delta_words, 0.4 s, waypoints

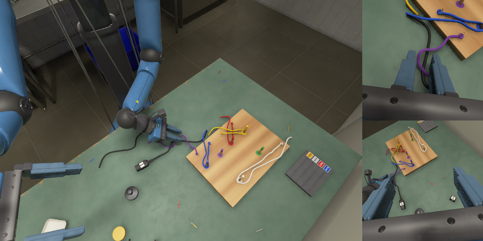R -193 346 50, 78 58 23, 29 0 -96, 94. L -34 720 348, 78 62 -1, -2 0 -100, 25. Base. Camera 762, -2 86 50, 100 3 0

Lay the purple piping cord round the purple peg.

R right 0 L right 5 down 11 ccw 1 B500500500
